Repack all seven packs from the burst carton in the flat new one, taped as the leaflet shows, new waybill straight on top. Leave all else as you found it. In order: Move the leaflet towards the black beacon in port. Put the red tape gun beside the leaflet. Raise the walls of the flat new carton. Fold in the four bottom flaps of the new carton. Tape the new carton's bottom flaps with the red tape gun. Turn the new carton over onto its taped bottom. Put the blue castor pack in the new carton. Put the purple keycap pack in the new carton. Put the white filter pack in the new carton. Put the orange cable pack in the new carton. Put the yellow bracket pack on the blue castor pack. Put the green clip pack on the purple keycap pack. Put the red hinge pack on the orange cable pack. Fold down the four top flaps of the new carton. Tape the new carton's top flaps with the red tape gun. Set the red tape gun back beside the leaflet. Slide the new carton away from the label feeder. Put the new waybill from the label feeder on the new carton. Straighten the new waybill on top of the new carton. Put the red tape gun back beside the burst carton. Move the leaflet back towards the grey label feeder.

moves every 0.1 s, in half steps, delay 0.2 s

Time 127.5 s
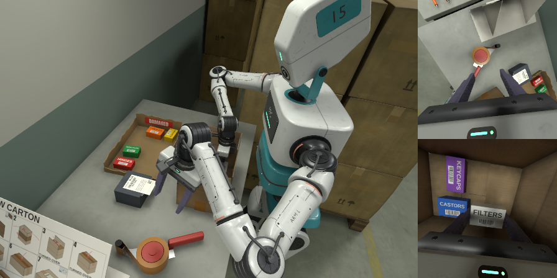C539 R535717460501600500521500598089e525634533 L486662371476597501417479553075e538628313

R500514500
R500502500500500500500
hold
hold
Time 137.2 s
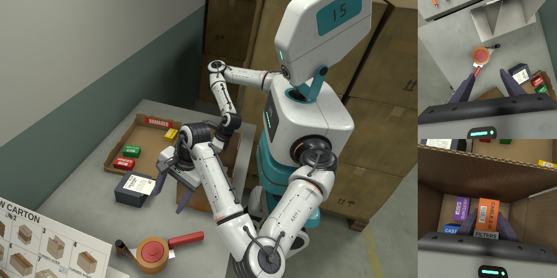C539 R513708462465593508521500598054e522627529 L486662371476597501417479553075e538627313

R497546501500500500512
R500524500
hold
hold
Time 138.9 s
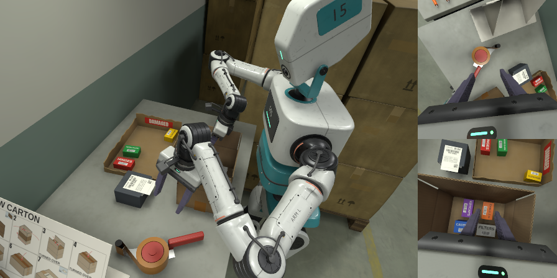C539 R515678461468594508522499598026e522610530 L486662371476597501417479553075e538627313

R468408557503504486500
R453450581502504488500
R443494599502504488500
R438524606502504488500e553526567
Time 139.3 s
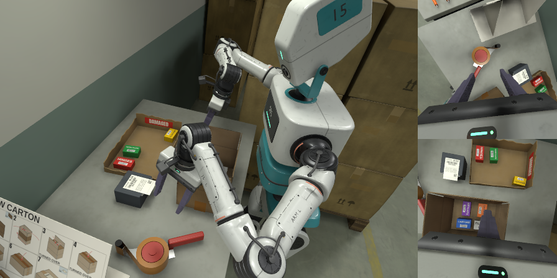C539 R508659472476597510524496597000e530603540 L486662371476597501417479553075e539627313

R437538603501504490500
R438544601503504491500
R440550600504504489500
R441554598503504491500
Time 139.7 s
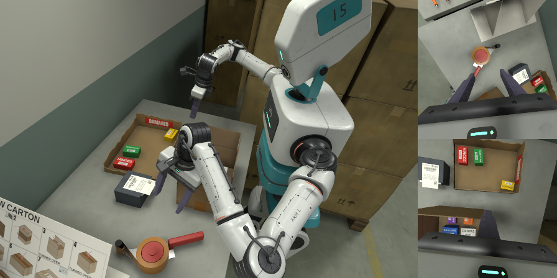C539 R496665492485598511526494596000e539607551 L486662371476597501417479553075e538627313

R442558596503504491500
R445564593503502491500
R447572587503502491500
R451582581503504491500e483524488
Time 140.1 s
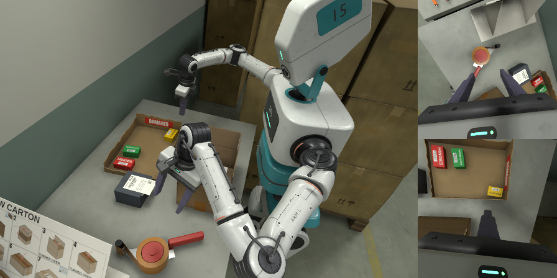C539 R483676513494599513528490595000e543614555 L486662371476597501417479553075e538627313

R457594570503504491500e481524483
R468606550503502492500
R481608531502502494500
R490570516
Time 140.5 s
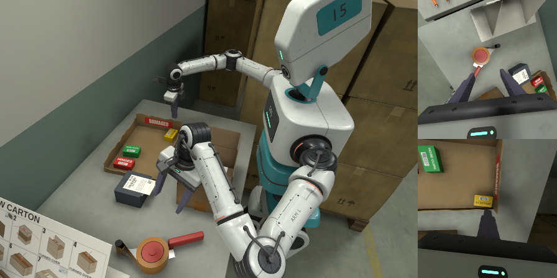C539 R473698531504599514529486595000e539622552 L486662371476597501417479553075e538627313

R495524502
hold
hold
hold
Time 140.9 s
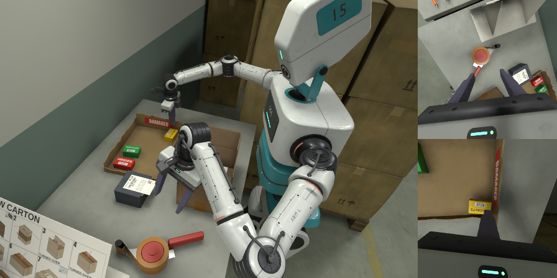C539 R472707533505599514530485594000e537626550 L486662371476597501417479553075e538627313

hold
R504528512
R509556524
R507560522
R504546508
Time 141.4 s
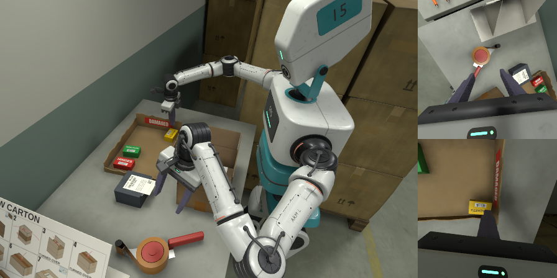C539 R472709534505599515529485594000e537627550 L486662371476597501417479553075e538627313

R500526500
R499508497502500501530
R498504493
R494504485
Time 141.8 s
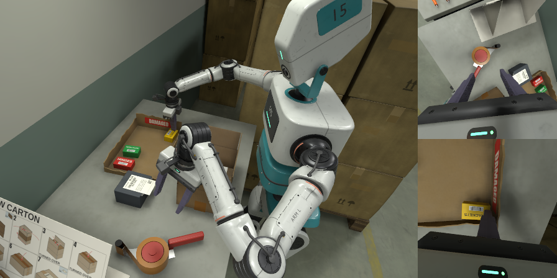C539 R473719537505599515530485594000e538631550 L486662371476597501417479553075e538627313

R493504478
R497502484
R501506492
R499502489497500501500
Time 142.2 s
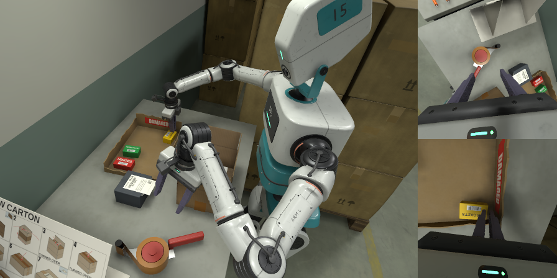C539 R472718534505599515530484594021e537631548 L486662371476597501417479552075e538627313

R490476456484500505500
R479450427470500509540e505480510
R481456449478500507540e506480508
R495484484493500502540e503492503
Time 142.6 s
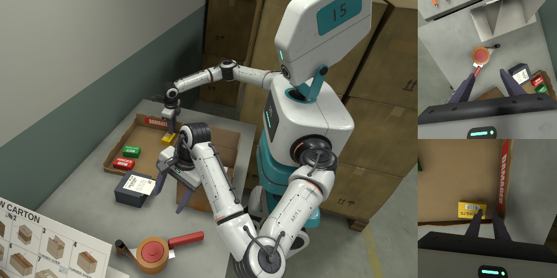C539 R471717529503599510530490595030e537630549 L486662371476597501417479553075e538627313

R501500498498500499540e502500501
R498500499500500500534
R500498500500500500500
R500500500
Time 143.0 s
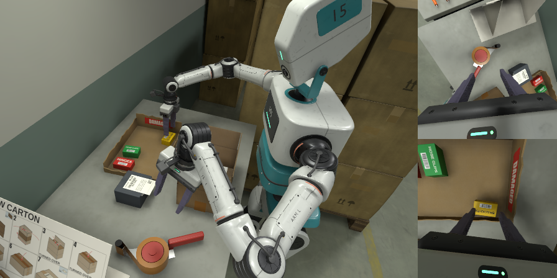C539 R469711523500600500530500595078e537628550 L486662371476597501417479553075e538627313

hold
hold
hold
R498536493500500500504
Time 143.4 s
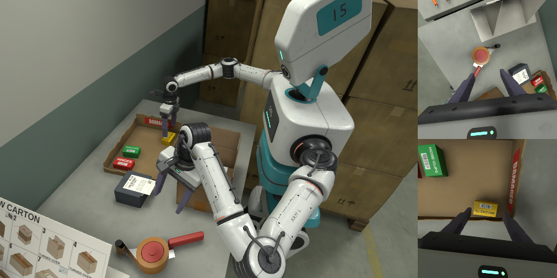C539 R469711523500600500530500595094e537628550 L486662371476597501417479553075e538627313

R496568488
R496572492
R497556497
R500532500
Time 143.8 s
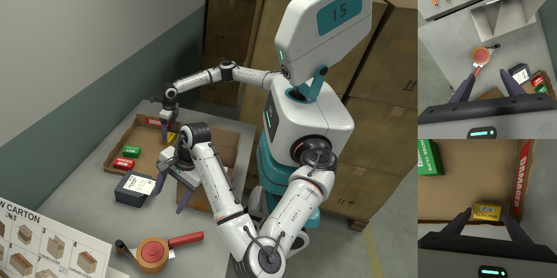C539 R468720521500600500530500595094e536632547 L486662371476597501417479553075e538627313

hold
hold
R500498500500500500480
hold
hold
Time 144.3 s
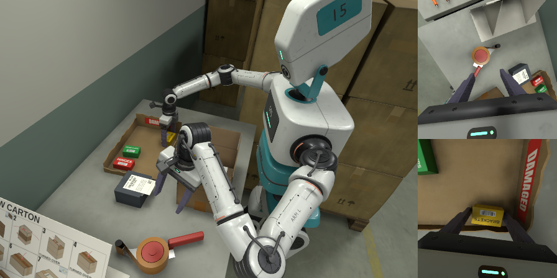C539 R468726521500600500530500595098e535635545 L486662371476597501417479553075e538627313

hold
hold
hold
R502444494500498500497
R506390489
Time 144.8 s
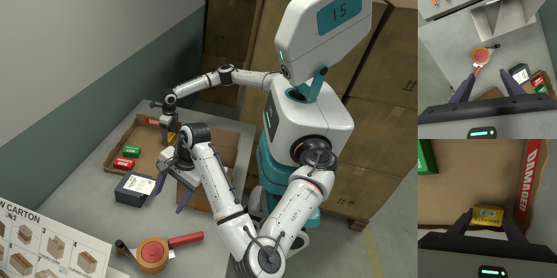C539 R468726521500600500530500595080e535635545 L486662371476597501417479553075e538627313

R511368480e514438526
R521372469500498500500
R526376462
R530380455501498498500
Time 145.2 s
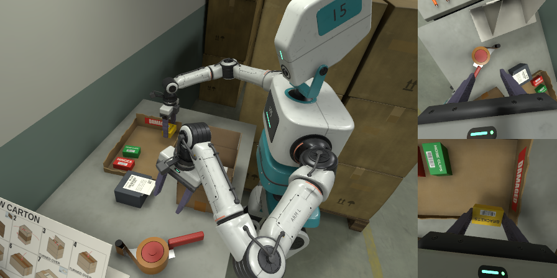C539 R469707519500600500529500596079e537627550 L486662371476597501417479553075e538627313

R537386447501498498500
R544396435499496497500e499456497
R553414421
R561432409
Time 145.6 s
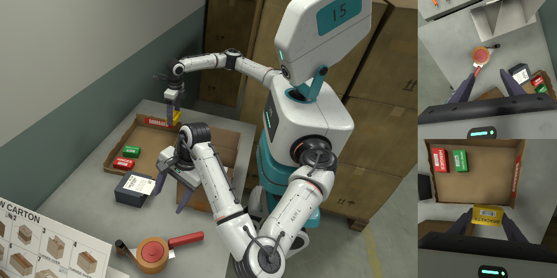C539 R476681509499600501527500596079e538617552 L486662371476597501417479553075e538627313

R568454401500498500500
R571470393498496499500
R573484392e467482461
R574494390499498497500e463480453
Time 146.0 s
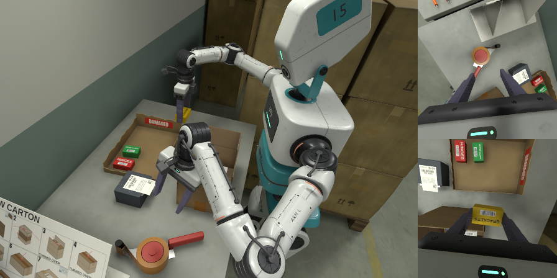C539 R489666491499600500526500597079e536611549 L486662371476597501417479553075e538627313

R576500391
R574500390500496500500
R574500390498496499500
R573500392
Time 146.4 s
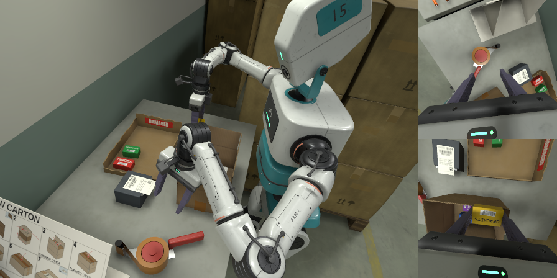C539 R506664467499600500524500597079e528607538 L486662371476597501417479553075e538627313

R573498392499498497500e462478400
R569498399
R542500438498498499500
R513500479
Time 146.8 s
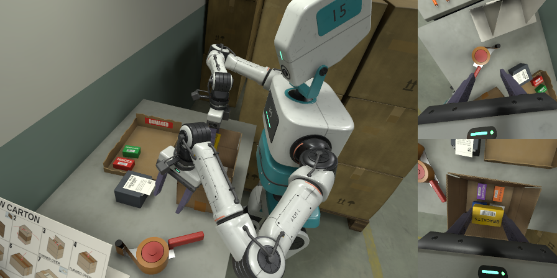C539 R522664444500600500522500598079e518603518 L486662371476597501417479553075e538627313

hold
hold
R500544500
R499590502
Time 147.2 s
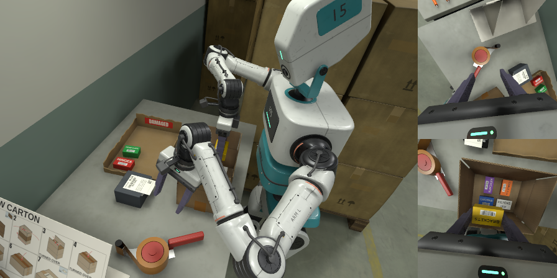C539 R528664436500600500521500598079e517602510 L486662372476597501417479553075e538627313

R499606504
R499604504
R504602499e496550492
R508600494
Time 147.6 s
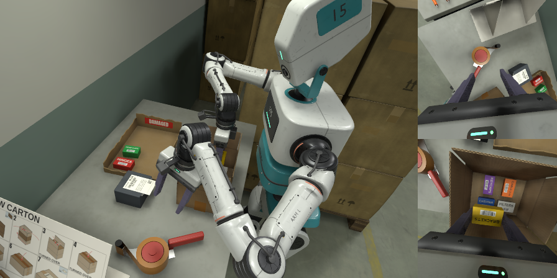C539 R527680436500600500521500598079e515611510 L486662371476597501417479553075e538627313

R508594490
R508586490
R506568494
R503548497500500500512
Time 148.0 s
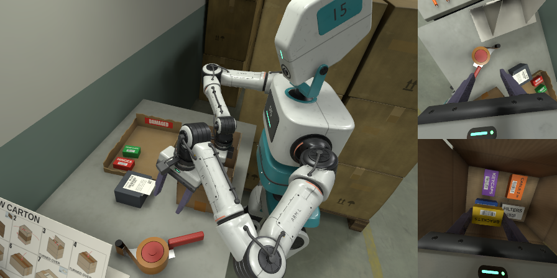C539 R529703435500600500521500598079e515623508 L486662371476597501417479553075e539627313

R501524498
hold
hold
hold
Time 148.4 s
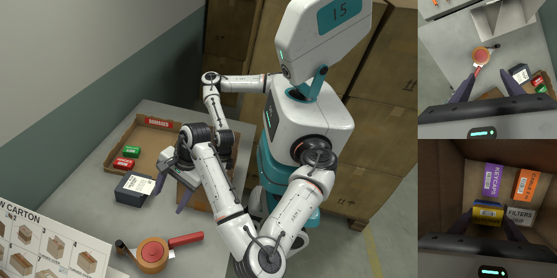C539 R530714434500600500521500598079e515630506 L486662371476597501417479553075e539627313

hold
hold
hold
R496444507
R490386511
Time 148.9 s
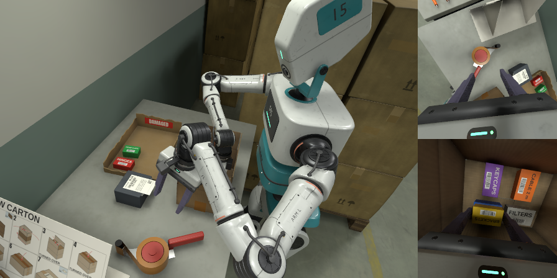C539 R530714434500600500521500598091e515630506 L486662371476597501417479553075e539627313

R490364511e499418521 Le500502500
R492366510502500501477e502418511
R491364508502498505500e506420506
R487366508501496509500e511424506
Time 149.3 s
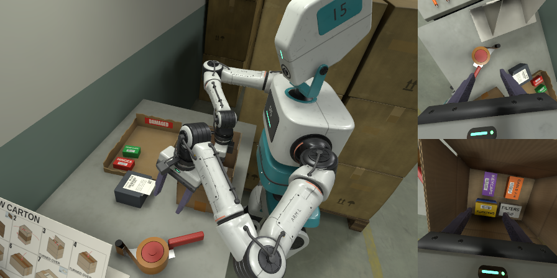C539 R528690436500600499521501598091e515618510 L486662371476597501417479553075e539627313

R463380521502496511500e516434522
R432402538502498511500e521450539
R404444552502496511500e520478551
R386482560502496513500e518504553
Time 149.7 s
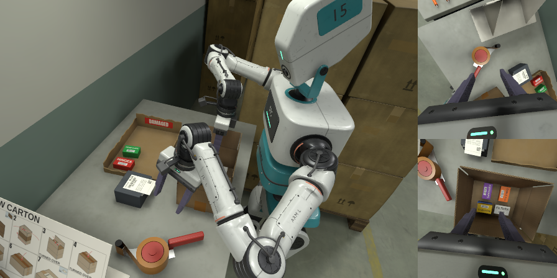C539 R521663440492600500519501598068e517602513 L486662371476597501417479553075e538627313

R378510566502496513500e516520552
R378524566502496513500e514524545
R381532565504498514500e511524536
R381536563504498514500e509526529
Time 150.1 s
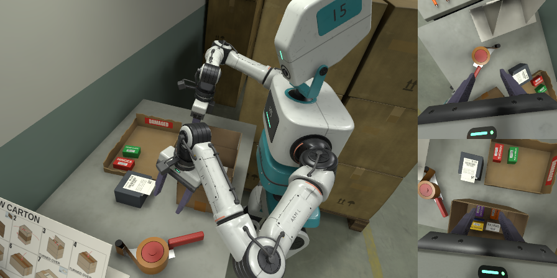C539 R496660452483599501516502599068e521601524 L486662371476597501417479553075e538627313

R381540563503496516500e507526522
R381542563503496516500
R384546562503496516500
R386550560501496515500
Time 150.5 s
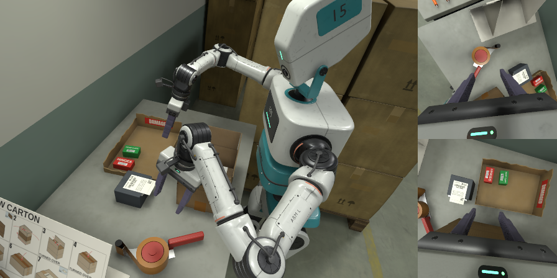C539 R470668466474597502513501599068e523607531 L486662371476597501417479553075e538628313

R387556558501496515500
R389562557504498514500e492534487
R397574553504498514500e487538476
R408588547503496516500e489548477
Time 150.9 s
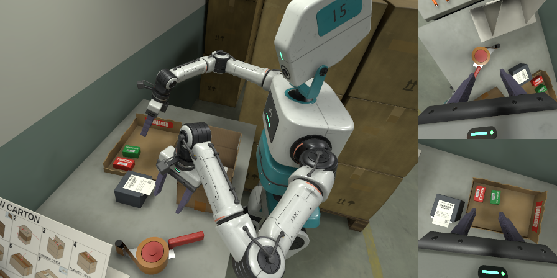C539 R445679479465594502510501599068e523614531 L486662371476597501417479553075e538628313

R428606537502496513500e493556477
R450608523502498511500
R476570509
R494526500501498504500
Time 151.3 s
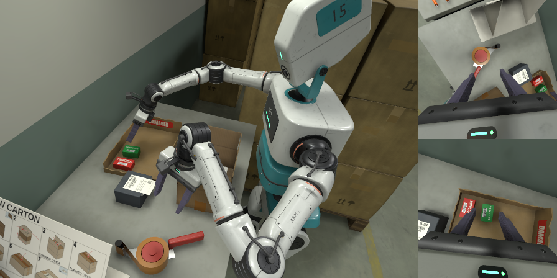C539 R426702489457590504508500600068e520627524 L486662372476597501417479553075e538627313

hold
hold
hold
hold
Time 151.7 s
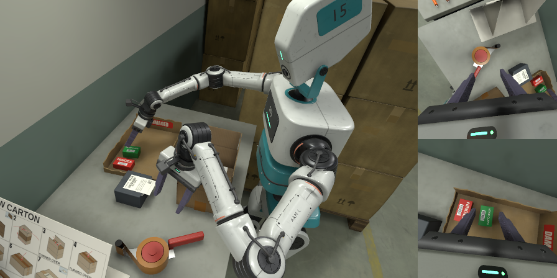C539 R426705490455589504507500600068e520629523 L486662371476597501417479553075e538628313

R498530499
R498558499
R501570498
R501564498
R500552500
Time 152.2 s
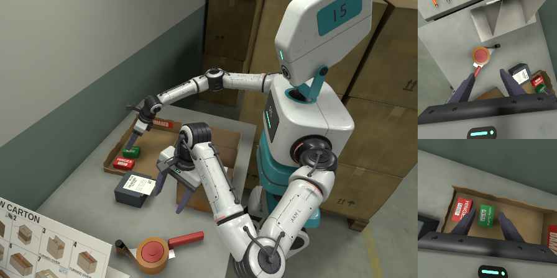C539 R425714489455589503507500600068e520635521 L486662371476597501417479553075e538628313

R500538500
R500520500
R500506500
hold
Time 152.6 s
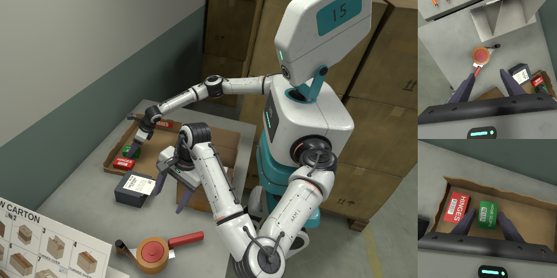C539 R425723489455589503507500600068e520639518 L486662371476597501417479553075e538628313

R500500500500500500480
hold
hold
hold
hold
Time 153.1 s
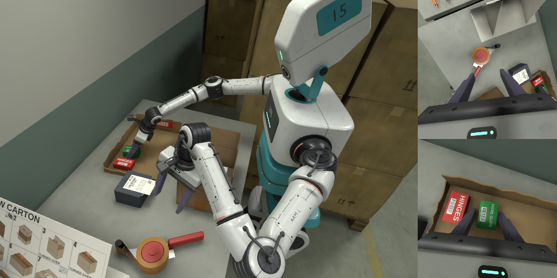C539 R425724489455589503507500600056e520640517 L486662371476597501417479553075e538628313

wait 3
R499442496500502500497
R498384489e495436528
R493362477500502500500e491428514
R497372459498504499500e489434496
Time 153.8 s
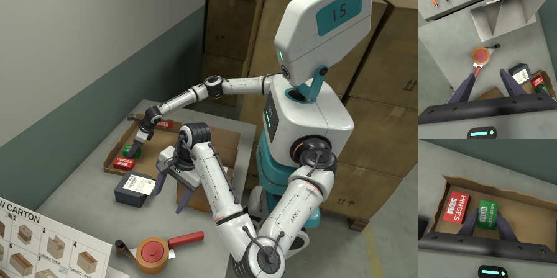C539 R425716489454589504508500600050e520633521 L486662371476597501417479553075e538627313

R525388441500504500500
R557402433500504500500
R582418435500506500500
R594430435
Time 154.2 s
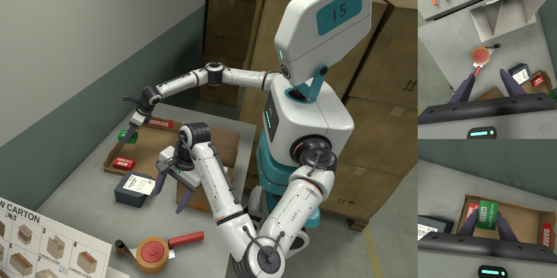C539 R427692480455589504510500599049e518623521 L486662371476597501417479553075e538627313

R602440436501504498500
R607444435501504498500e503458499
R611450436501504498500
R614456440499506497500
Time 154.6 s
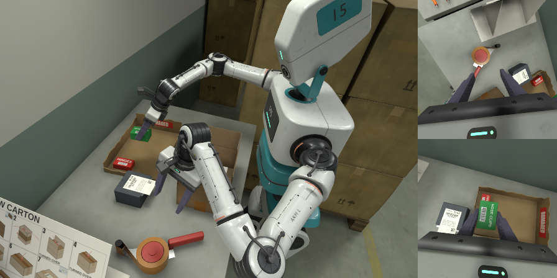C539 R447676466455589506513500599049e520614525 L486662371476597501417479553075e538627313

R618464441
R623472445501504498500
R626480448501504498500
R629488451499504497500e489478452
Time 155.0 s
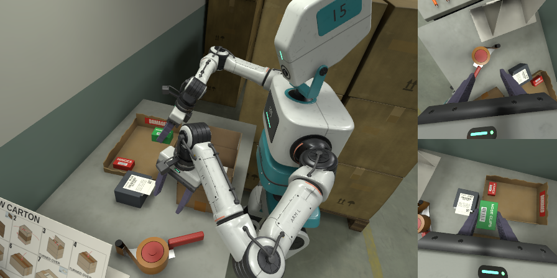C539 R472666453455589507517500599049e519607522 L486662371476597501417479553075e538628313

R632496454499504497500e491466440
R624502460501504498500e496454433
R576504475501504498500e499468453
R526502492
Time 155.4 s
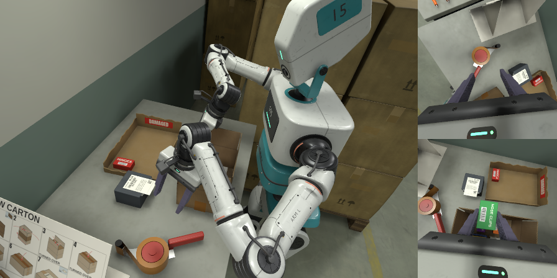C539 R500663443455589509519500598049e517601511 L486662371476597501417479553075e538627313

hold
hold
hold
hold
